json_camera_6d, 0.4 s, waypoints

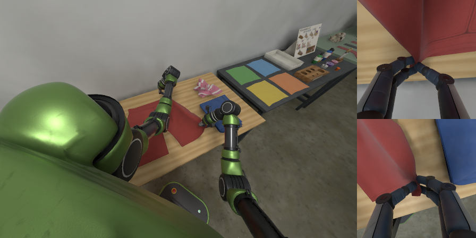R 173 40 779, -4 34 94, 98 -19 11, 0, tips 0 -7 141, 12 7 144, -12 7 144. L -107 -203 971, 0 36 93, -99 16 -6, 0, tips 0 4 143, 12 -10 146, -12 -3 145. Base. Head 34 54. Camera 1558, 0 -58 -81
{"right": {"position": [0.173, 0.040, 0.779], "rotation": [-0.215, -0.922, 0.321, 0.976, -0.188, 0.114], "gripper": 0.000, "thumb": [0.000, -0.007, 0.141], "index": [0.012, 0.007, 0.144], "middle": [-0.012, 0.007, 0.144]}, "left": {"position": [-0.107, -0.203, 0.971], "rotation": [0.167, 0.922, -0.350, -0.986, 0.156, -0.061], "gripper": 0.000, "thumb": [0.000, 0.004, 0.143], "index": [0.012, -0.010, 0.146], "middle": [-0.012, -0.003, 0.145]}, "base": [0.000, 0.000, 0.000], "head": [0.601, 0.949]}

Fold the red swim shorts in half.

{"right": {"position": [0.171, 0.039, 0.775], "rotation": [-0.211, -0.925, 0.315, 0.976, -0.185, 0.110], "gripper": 0.000, "thumb": [0.000, 0.007, 0.134], "index": [0.012, -0.004, 0.139], "middle": [-0.012, -0.006, 0.138]}, "left": {"position": [-0.110, -0.204, 0.967], "rotation": [0.168, 0.923, -0.346, -0.986, 0.157, -0.060], "gripper": 0.000, "thumb": [0.000, 0.000, 0.141], "index": [0.012, -0.004, 0.144], "middle": [-0.012, 0.000, 0.143]}, "base": [0.000, 0.000, 0.000], "head": [0.600, 0.949]}
